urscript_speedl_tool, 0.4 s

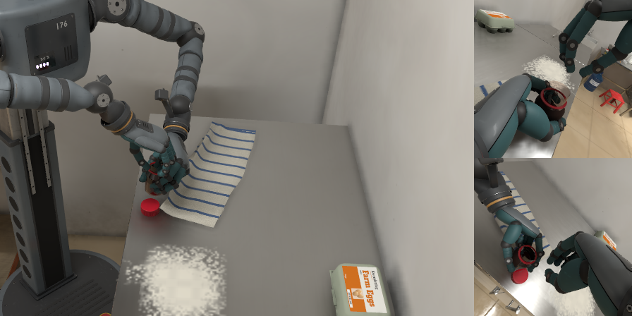R -124 857 1051, 0 100 0, 97 0 24, 11, tips 16 39 122, 21 62 125, 4 67 125, -12 66 121, -28 67 110. L -127 938 1088, -61 50 -62, -71 3 71, 28, tips 19 -24 123, 25 -65 124, 9 -69 124, -11 -44 56, -22 -42 51. Camera 1010, 5 61 79, 100 -8 0

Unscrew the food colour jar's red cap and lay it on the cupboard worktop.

speedl(in_tool([-0.001, 0.001, 0.003, 0.00, 0.00, 0.01]), a=5) # right
rq_move(237) # right
set_thumb([0.000, 0.011, 0.000]) # right
set_index([-0.001, -0.016, -0.001]) # right
set_middle([0.001, -0.012, -0.001]) # right
set_ring([0.000, -0.010, 0.000]) # right
set_little([-0.001, -0.025, -0.002]) # right
speedl(in_tool([-0.002, 0.000, -0.005, 0.00, 0.00, 0.00]), a=5) # left
rq_move(222) # left
set_thumb([0.025, -0.009, -0.005]) # left
set_index([-0.007, 0.028, -0.014]) # left
set_middle([-0.001, 0.001, 0.007]) # left
set_ring([0.000, 0.000, 0.000]) # left
set_little([0.000, 0.000, 0.000]) # left
